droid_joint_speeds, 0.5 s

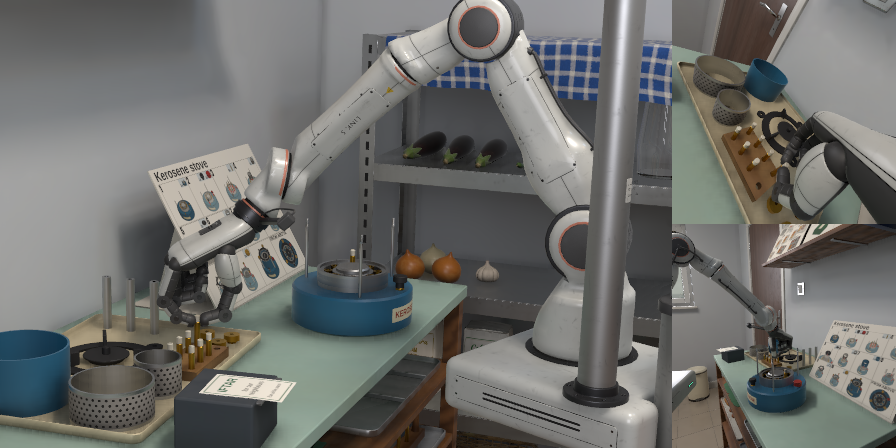R joints -24 23 110 58 27 -96, 578 345 52, 3 6 -100, 54 84 7, 0, tips 24 53 154, 26 78 156, 9 61 94, -14 58 83, -30 58 75. Torso joints 457. Base. Camera -789 1433 607, 68 -70 -21, -72 -70 2

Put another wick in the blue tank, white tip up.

[0.29, -0.20, 0.02, -0.63, 0.52, 0.14, 1.00, 0.000, 0.000, 0.000, 0.000, 0.000, 0.000, 0.000, 0.005, -0.005, -0.002, 0.004, -0.004, -0.001, 0.002, -0.006, 0.000, 0.000, 0.000, 0.000]
